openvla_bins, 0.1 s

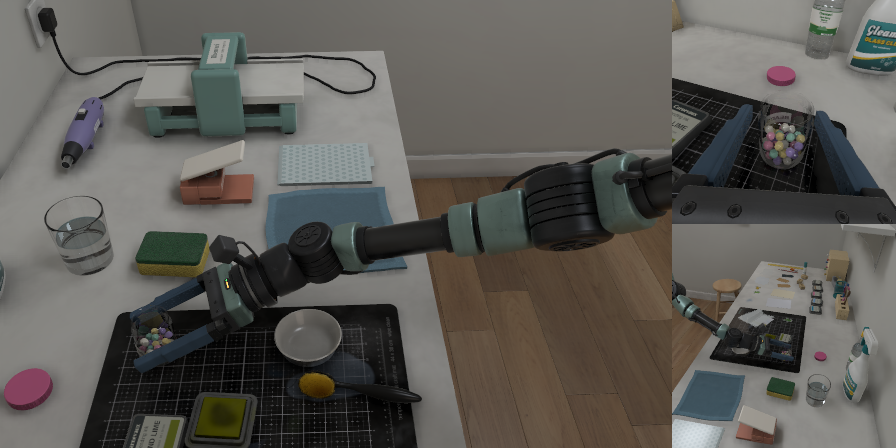R -241 143 810, -90 44 1, -30 -62 73, 68. Camera 676, -1 -76 -65

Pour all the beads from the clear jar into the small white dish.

128 128 128 128 128 128 218
